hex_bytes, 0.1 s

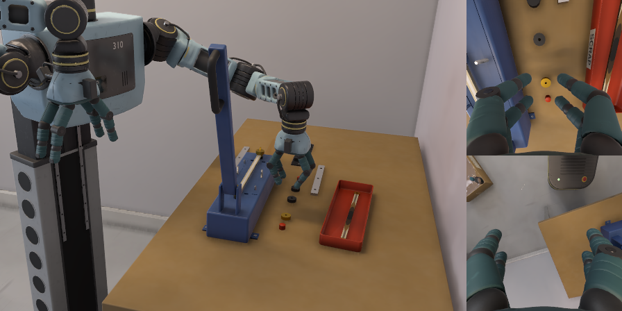R -270 336 854, 0 100 0, 57 0 82, 112, tips 19 -66 131, 19 66 131, -19 66 131, -19 -66 131. L 161 538 1158, 2 100 6, 92 0 -40, 34, tips 19 25 131, 19 -25 131, -19 -24 131, -19 24 131. Base. Camera 640, 1 38 92, 100 -3 0

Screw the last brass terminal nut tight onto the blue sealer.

8008008008008008000008008008008008008008008008008008008007EB8008D18117FD7C5B2B800800800800800800800800800800800800800800800
